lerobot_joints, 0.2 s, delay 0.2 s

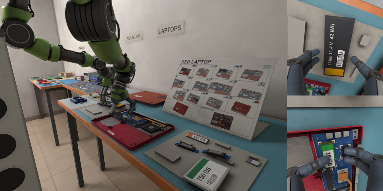R joints -42 3 68 18 -93 39, 329 27 808, 21 0 -98, 98 0 21, 30, tips 0 -20 122, 12 28 131, -12 28 131. L joints 2 -20 95 -9 -37 -165, 370 240 844, -2 -1 -100, 98 19 -2, 79, tips 0 49 146, 12 -47 147, -12 -48 147. Torso joints 817. Base. Camera -71 -600 1089, 62 75 -24, 76 -65 -5
{"right_j1.pos": -42.2, "right_j2.pos": 2.9, "right_j3.pos": 68.3, "right_j4.pos": 18.4, "right_j5.pos": -92.5, "right_j6.pos": 39.3, "right_grip.pos": 24, "right_thumb_x.pos": 0.0, "right_thumb_y.pos": -19.5, "right_thumb_z.pos": 122.0, "right_index_x.pos": 11.5, "right_index_y.pos": 27.8, "right_index_z.pos": 131.1, "right_middle_x.pos": -11.5, "right_middle_y.pos": 27.7, "right_middle_z.pos": 131.1, "left_j1.pos": 1.8, "left_j2.pos": -20.2, "left_j3.pos": 95.0, "left_j4.pos": -9.3, "left_j5.pos": -36.6, "left_j6.pos": -165.2, "left_grip.pos": 63, "left_thumb_x.pos": 0.0, "left_thumb_y.pos": 49.0, "left_thumb_z.pos": 145.6, "left_index_x.pos": 11.5, "left_index_y.pos": -47.4, "left_index_z.pos": 146.7, "left_middle_x.pos": -11.5, "left_middle_y.pos": -47.8, "left_middle_z.pos": 146.8, "t1.pos": 816.8, "forward.pos": 0.0, "left.pos": 0.0, "turn_left.pos": 0.0}

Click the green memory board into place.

{"right_j1.pos": -42.3, "right_j2.pos": 3.4, "right_j3.pos": 65.6, "right_j4.pos": 17.7, "right_j5.pos": -89.9, "right_j6.pos": 38.8, "right_grip.pos": 42, "right_thumb_x.pos": 0.0, "right_thumb_y.pos": -42.9, "right_thumb_z.pos": 136.3, "right_index_x.pos": 11.5, "right_index_y.pos": 27.9, "right_index_z.pos": 131.0, "right_middle_x.pos": -11.5, "right_middle_y.pos": 27.8, "right_middle_z.pos": 131.1, "left_j1.pos": 1.8, "left_j2.pos": -20.1, "left_j3.pos": 95.2, "left_j4.pos": -9.2, "left_j5.pos": -37.0, "left_j6.pos": -165.4, "left_grip.pos": 63, "left_thumb_x.pos": 0.0, "left_thumb_y.pos": 48.8, "left_thumb_z.pos": 145.9, "left_index_x.pos": 11.5, "left_index_y.pos": -47.7, "left_index_z.pos": 146.7, "left_middle_x.pos": -11.5, "left_middle_y.pos": -48.2, "left_middle_z.pos": 146.8, "t1.pos": 815.1, "forward.pos": 0.2, "left.pos": 0.0, "turn_left.pos": 0.0}
